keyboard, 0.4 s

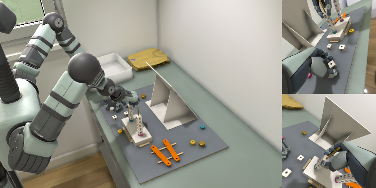R -101 743 956, -8 96 27, 94 -2 34, 17, tips 13 23 104, 20 52 106, 6 53 105, -8 34 53. L -204 844 1069, -6 95 -30, -98 0 20, 33, tips 12 -16 104, 20 -62 105, 5 -62 106, -9 -34 55. Base. Camera 1629, -4 58 81, 100 7 0

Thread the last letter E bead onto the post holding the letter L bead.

R> f1 thumb -1 -5 1 index 1 3 0 middle 1 2 0 ring 0 0 1 L> x11 thumb 0 -5 0 index 0 7 0 middle 0 7 0
